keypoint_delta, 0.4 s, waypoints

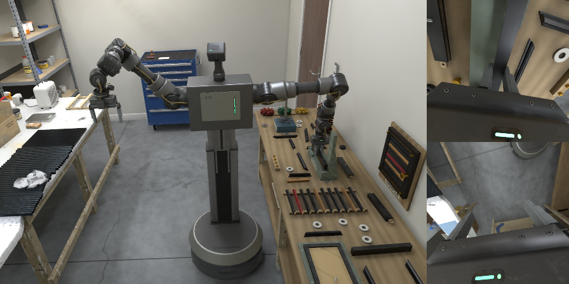R -529 644 1380, 0 100 0, 100 0 1, 110. L 622 1126 1781, 0 100 0, -100 0 0, 21. Base. Camera 2001, -2 49 87, 100 5 0

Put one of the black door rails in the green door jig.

R500500500 L501515501521500501478500501 B500500500
